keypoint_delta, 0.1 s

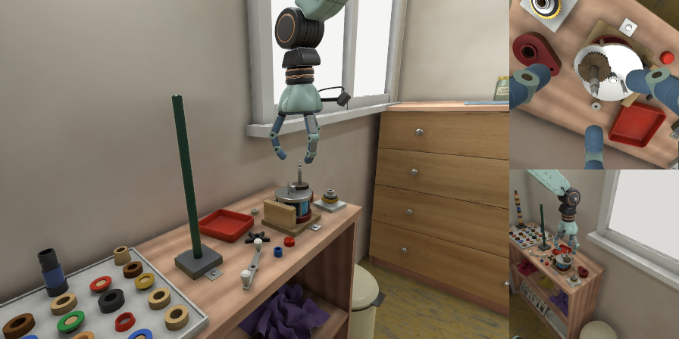R 96 131 561, 0 100 0, -69 0 -72, 67, tips 0 -48 147, 33 19 147, -33 19 147. Base. Camera 289, -1 28 96, 100 5 0

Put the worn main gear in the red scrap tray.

R499521499493499494506499507t500510500i499499500m501499500 B500500500
